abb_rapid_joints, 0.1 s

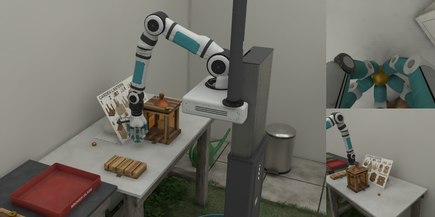R joints -6 57 111 0 12 100, 500 46 48, 0 0 -100, -8 -100 0, 19, tips 0 -18 145, 17 -6 145, 10 14 144, -11 14 145, -17 -5 145. Torso joints 839. Base. Camera -486 1676 1073, 41 -81 -41, -89 -45 -1
MoveAbsJ [-5.8,56.6,111.2,0.0,12.0,100.4], vmax, fine, tool0;
g_MoveTo 18.8;
Set_thumb [0.0,-17.5,144.6];
Set_index [17.0,-5.9,145.0];
Set_middle [10.2,13.9,144.4];
Set_ring [-10.7,13.8,144.5];
Set_little [-16.5,-5.2,144.7];
Set_torso [838.9];
Set_base [0.0,0.0,0.0];

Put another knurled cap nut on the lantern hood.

MoveAbsJ [-6.3,52.2,113.5,0.2,14.2,100.7], vmax, fine, tool0;
g_MoveTo 3.8;
Set_thumb [0.0,-10.6,140.9];
Set_index [5.4,-1.1,138.0];
Set_middle [4.2,5.9,139.4];
Set_ring [-3.7,4.6,138.0];
Set_little [-5.1,-1.7,138.1];
